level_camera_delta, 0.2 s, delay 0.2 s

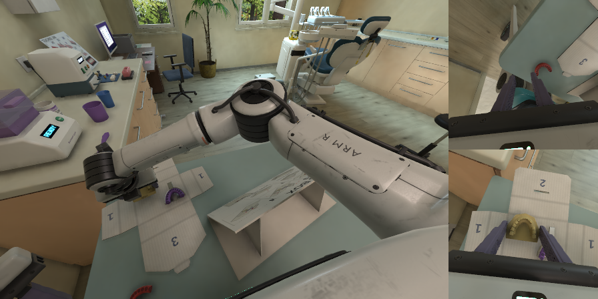R -279 463 271, -22 90 38, 86 0 51, 75. L -283 424 -32, 43 88 -19, 40 0 91, 36. Base. Camera 1368, 0 70 71, 100 0 0

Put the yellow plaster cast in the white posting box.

R501520500500500500495 B500500500
